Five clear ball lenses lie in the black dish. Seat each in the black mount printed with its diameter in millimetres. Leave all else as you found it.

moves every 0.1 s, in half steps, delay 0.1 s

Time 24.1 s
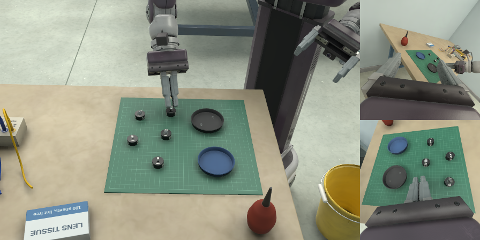C542 R502644418514568428402500481006e502539479 L582613423434514426426476562094e659561432

hold
R499502503
R499500503
hold
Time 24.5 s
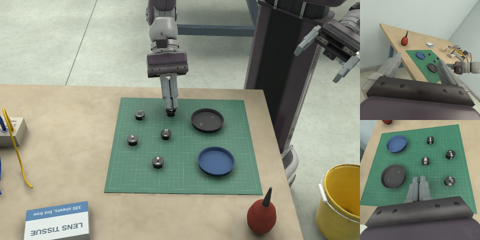C542 R502646418514568428402500481006e502540479 L582613423434514426426476562094e659561432

hold
R499498503500500500527
hold
hold
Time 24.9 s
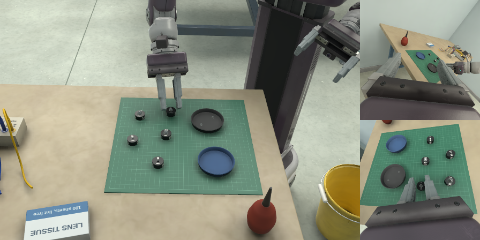C542 R502646418514568428402500481034e502540479 L582613423434514426426476562094e659561432

hold
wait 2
R501482502
R508468497
R529468486498502501500
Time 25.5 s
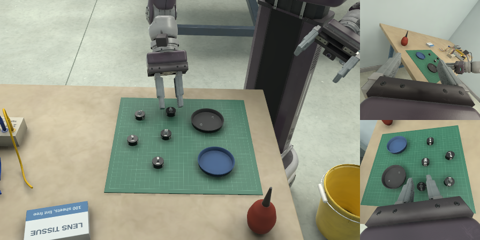C542 R502644418514568428402500481033e502539479 L582613423434514426426476562094e659561432

R551480473498504501500
R560492467497504499500
R558500468
R546502476497502499500
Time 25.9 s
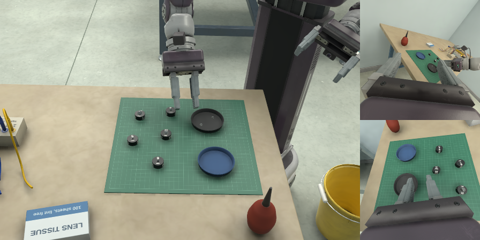C542 R512641412512567426401500484033e510536477 L582614423434514426425476562094e659561432

R536502482
R526500489
R515498493
R508498497500500500500
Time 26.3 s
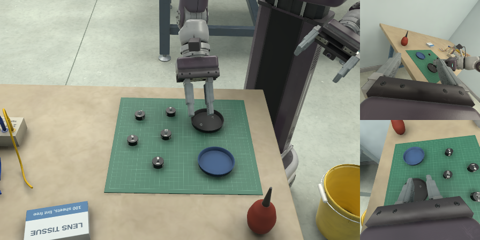C542 R520641408512566426401500484033e517538474 L582613423434514426425476562094e659561432

hold
hold
hold
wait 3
R499508503500500500476
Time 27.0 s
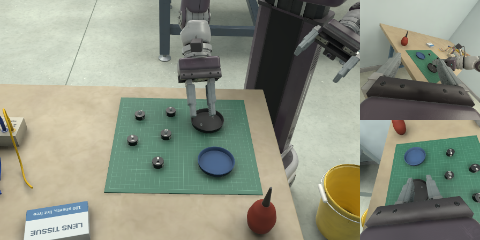C542 R520641408512566426401500484033e518538474 L582613423434514426426476562094e659561432

R499516503
R501520502
R501518502
R499516503
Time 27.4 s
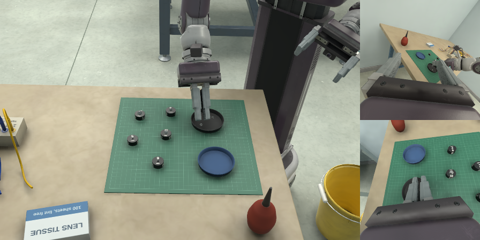C542 R520645407512566426401500484009e518540473 L582613423434514426426476562094e659561432

R499512503
R499508503
R499504503
R499502503
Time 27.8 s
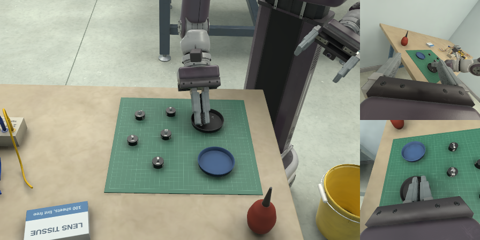C542 R520648407512566426401500484009e518543473 L582613423434514426426476562094e659561432

hold
hold
R499498503500500500497
hold
hold
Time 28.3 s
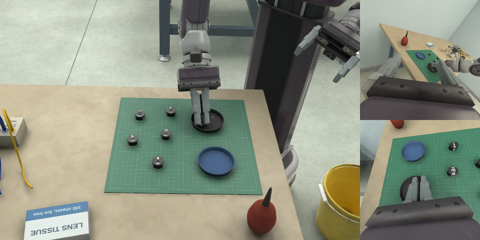C542 R520648408512566426401500484005e518544473 L582613423434514426426476562094e659561432

hold
R501490502500500500497
R501476502
R492464491
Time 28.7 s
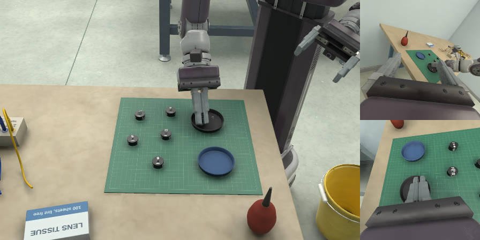C542 R520647408512566426401500484004e518543473 L582613423434514426426476562094e659561432

R477458474497498499505
R462466455494496499500
R451486441493496500500
R448500440494496499500
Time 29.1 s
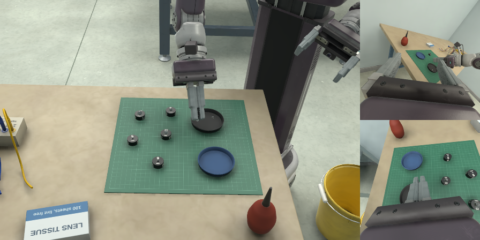C542 R516640402513565425401500483004e515539473 L582613423434514426426476562094e659561432

R454502446494496499500e469534481 Le500502500
R461502456494498499500e474532485
R470502467e482528490
R479502478497500499500
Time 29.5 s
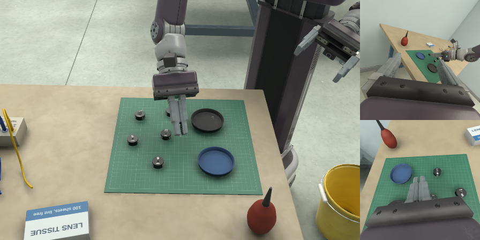C542 R507640390516562423402500480005e509545470 L582613423434514426425476562094e660562432

R486498485
R493500493
R496498498
hold
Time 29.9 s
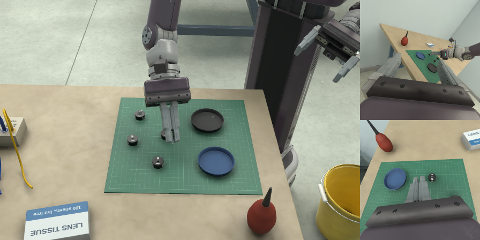C542 R504641386516562423402500480005e507549470 L582613423434514426425476562094e660562432

hold
hold
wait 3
R493498493
R485500483
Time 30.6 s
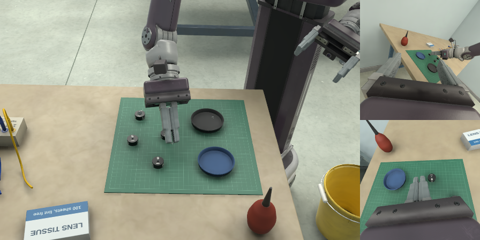C542 R503641386516562423402500480005e507549470 L582613423434514426426476562094e660562431

R479500478
R476500477
R477502479
R481504481498500501500
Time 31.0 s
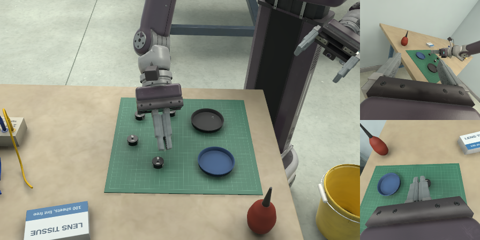C542 R499642380516562423402500480005e505553469 L582614423434514426425476562094e660562431

R487506487
R490508492
R493512497
R497512499
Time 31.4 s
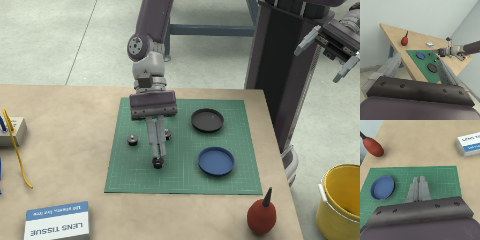C542 R496644377516562423402500480005e504558469 L582613423434514426425476562094e660562432

R498506501
R502504503
hold
hold
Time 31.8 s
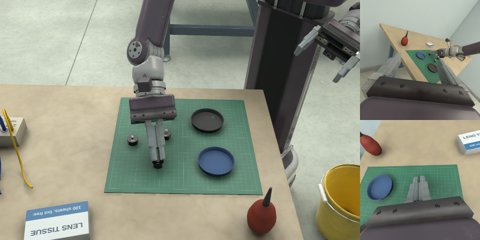C542 R496646377516561423402500480005e504561469 L582613423434514426426476562094e660562432

R499498503
hold
R499498503500500500529
hold
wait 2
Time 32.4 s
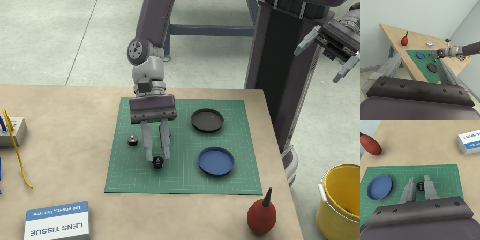C542 R496646377516562423402500480034e504561469 L582613423434514426426476562094e660562432

hold
hold
R499482503
R503468505
R518462524
